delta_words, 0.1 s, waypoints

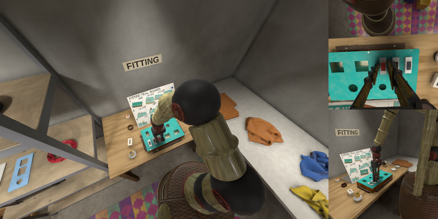R -38 837 336, 0 100 0, -91 0 -41, 29. Base. Camera 908, 0 80 60, 100 0 0

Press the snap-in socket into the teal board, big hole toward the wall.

R up 3 tipaway 0 B500501500
